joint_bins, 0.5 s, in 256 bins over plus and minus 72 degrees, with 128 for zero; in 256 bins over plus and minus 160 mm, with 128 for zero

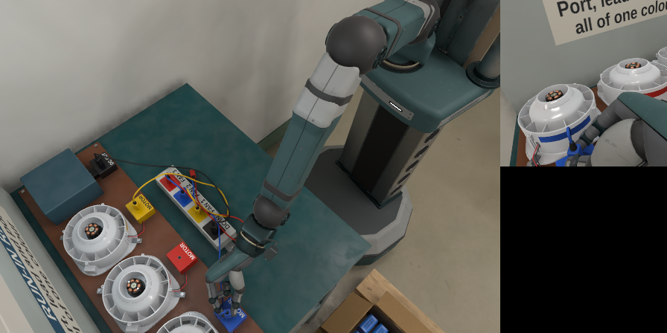R joints -18 61 88 -25 69, 742 254 58, 35 70 -62, 86 -51 -9, 0, tips 16 36 124, 17 58 126, 6 45 63. Torso joints 652. Camera 793 427 914, -29 -44 -85, -83 56 -1

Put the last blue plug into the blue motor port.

128 129 128 127 129 0 128 128 128 128 128 128 128 128 128 128
